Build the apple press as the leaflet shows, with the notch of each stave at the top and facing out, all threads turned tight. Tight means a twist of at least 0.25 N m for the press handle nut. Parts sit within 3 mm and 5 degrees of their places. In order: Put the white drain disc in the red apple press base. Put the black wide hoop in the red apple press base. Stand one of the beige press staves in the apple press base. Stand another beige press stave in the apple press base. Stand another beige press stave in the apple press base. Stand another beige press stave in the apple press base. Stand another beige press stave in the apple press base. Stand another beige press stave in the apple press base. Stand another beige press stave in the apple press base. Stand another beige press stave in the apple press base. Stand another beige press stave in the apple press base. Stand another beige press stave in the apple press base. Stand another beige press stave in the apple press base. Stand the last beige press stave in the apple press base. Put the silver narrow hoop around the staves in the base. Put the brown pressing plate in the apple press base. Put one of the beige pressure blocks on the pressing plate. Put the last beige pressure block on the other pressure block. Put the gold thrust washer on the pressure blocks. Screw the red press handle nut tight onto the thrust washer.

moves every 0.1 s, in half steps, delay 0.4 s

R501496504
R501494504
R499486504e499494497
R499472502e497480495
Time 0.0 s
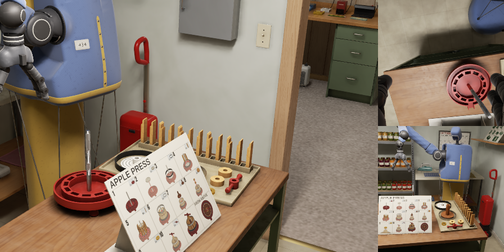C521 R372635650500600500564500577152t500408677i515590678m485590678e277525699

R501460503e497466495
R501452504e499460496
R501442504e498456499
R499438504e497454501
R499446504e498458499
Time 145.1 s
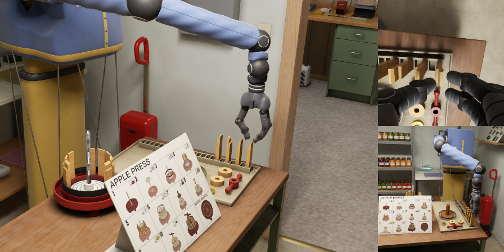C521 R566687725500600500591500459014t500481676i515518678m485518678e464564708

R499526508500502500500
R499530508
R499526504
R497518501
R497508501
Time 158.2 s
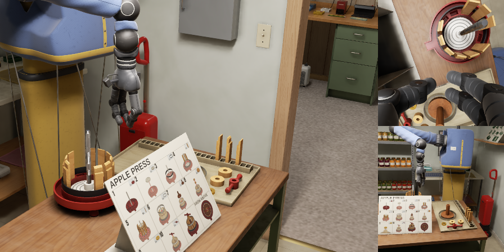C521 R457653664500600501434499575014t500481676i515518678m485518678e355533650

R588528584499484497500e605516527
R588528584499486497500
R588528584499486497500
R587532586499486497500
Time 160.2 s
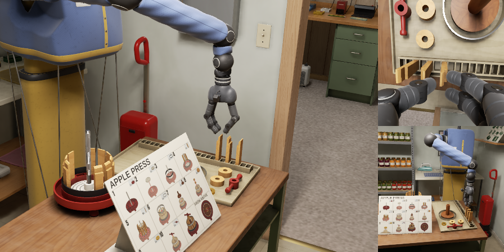C521 R537686738504600498409504541014t500481676i515518678m485518678e449553691

R497500501
hold
hold
hold
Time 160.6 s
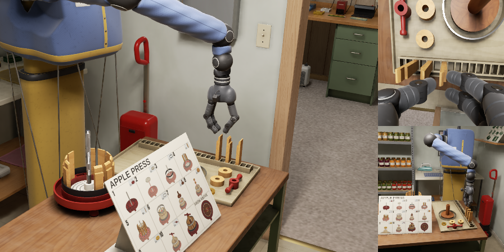C521 R537686738504600498409505541014t500481676i515518678m485518678e449553691

R499510504501498498500
R499524504
R499530504
R501526503
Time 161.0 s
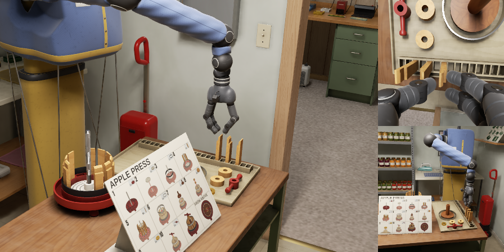C521 R537687738504600498409505541014t500481676i515518678m485518678e449553691

R501516503
R499508504
hold
hold
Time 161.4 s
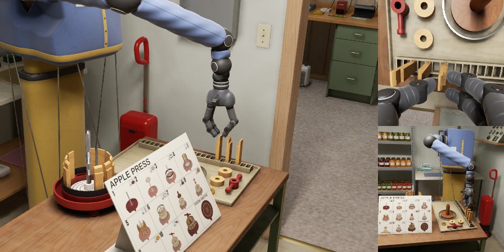C521 R537691738505600498409505540014t500481676i515518678m485518678e449556690

hold
hold
hold
Rt500505500i500495500m500495500
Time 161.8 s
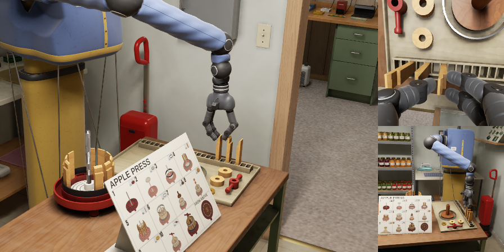C521 R537694738505600498409505540014t500481676i515518678m485518678e449558690

hold
Rt500505500i500495500m500495500
Rt500505500i500495500m500495500
Rt500501500i500499500m500499500
Rt500505498i500496498m500496498
Rt500509495i500493496m500493496
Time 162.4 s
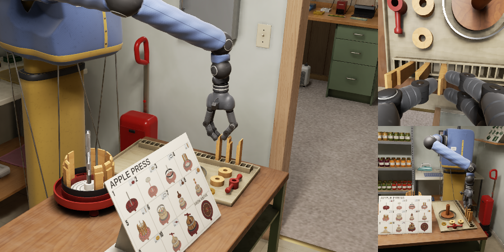C521 R537694738505600498409505540008t500484676i515515678m485514678e449558690

Rt500511494i500491496m500491496
hold
Rt500511496
R499480502
R499450502
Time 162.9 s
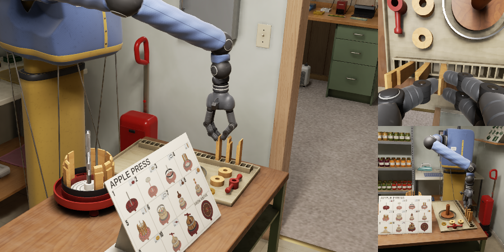C521 R537694738505600498409505540004t500486676i515513678m485512678e449558690

R493424502e488454492
R477412499500502500500e478444484
R449416495500506500500e458448467
R420428488502508501500e437458449
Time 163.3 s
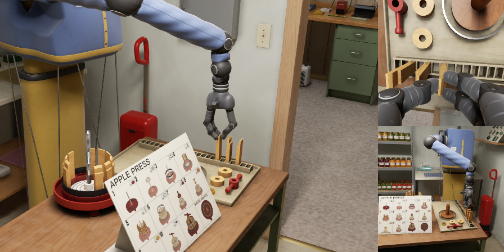C521 R537693738505600498409505540003t500487676i515512678m485512678e449557690

R398440483502508501500e423466440
R390446482502508501500e417468440
R389446484502508501500e412464443
R391444484503508503500
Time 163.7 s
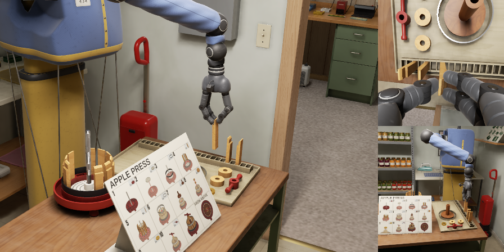C521 R530675737506600498410506543003t500487676i515513678m485512678e443546686

R391444484503510503500
R391444484501510503500
R389446484502510501500
R390444482504510501500e391470459
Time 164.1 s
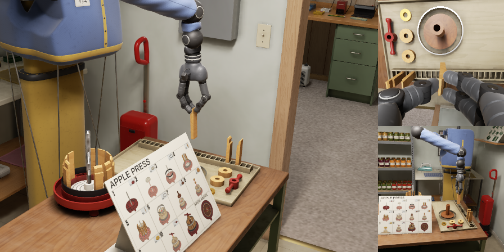C521 R507663733507600499413507548003t500487676i515513678m485512678e425538673

R391444480503512503500
R393444479503512503500
R394444477501510503500
R394442469502510501500e367480474
